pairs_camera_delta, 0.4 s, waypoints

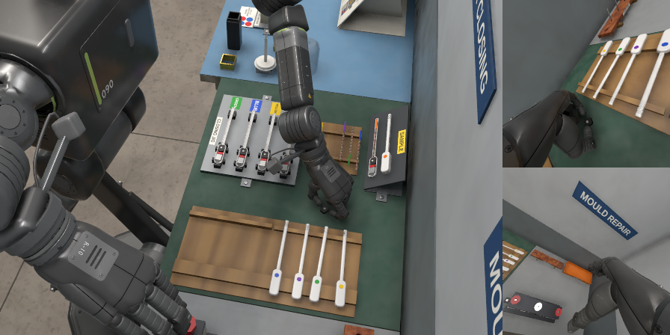R -131 149 650, 0 60 80, 93 28 -21, 96, tips 15 -12 123, 21 106 124, 4 106 125, -13 107 122, -28 104 102. L 167 95 1311, 1 60 80, -73 -55 41, 12, tips 17 -28 107, 17 -66 108, 7 -43 74, -10 -40 66, -21 -39 59. Base. Camera 1102, 0 -60 -80

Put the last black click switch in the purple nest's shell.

R: position x=+0 y=+0 z=+0 | L: position x=+0 y=+2 z=+1 rotation rx=+0.0 ry=+0.0 rz=-0.1 grip=-7 thumb thumb_x=+1 thumb_y=-5 thumb_z=+0 index index_x=+1 index_y=+6 index_z=+0 middle middle_x=+0 middle_y=+0 middle_z=+0 ring ring_x=+0 ring_y=+0 ring_z=-1 little little_x=+0 little_y=+0 little_z=+0 | base forward=+0 left=+0 turn_left=+0.0
